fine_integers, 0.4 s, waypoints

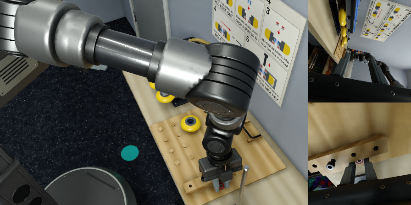R 203 -621 764, -12 -13 -98, 74 -67 0, 21. L 409 -39 882, 13 -99 0, 0 0 100, 46. Camera -185 -747 1605, 52 43 -74, 51 -85 -13
20321,-62112,76428,28017,12351,-2457,2122,40931,-3927,88222,15694,1011,1008,4576

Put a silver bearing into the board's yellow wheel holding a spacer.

20334,-62113,77505,28013,12355,-2447,24,40966,-3960,88233,15720,1063,1006,4576
